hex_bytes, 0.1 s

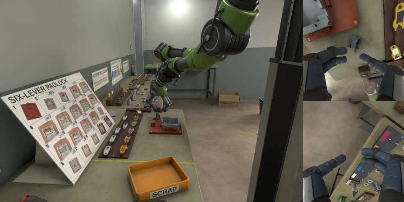R 121 264 1138, 0 100 0, -88 0 -47, 32, tips 0 -25 130, 12 24 131, -12 24 131. L 29 334 876, 0 100 0, -88 0 47, 27, tips 0 22 130, 12 -22 131, -12 -21 131. Base. Camera 372, -1 30 95, 100 2 0

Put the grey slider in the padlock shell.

800800800800800800BDC80080080080080080080080080080680782E800800800C8E800800800800800800800800800800800800
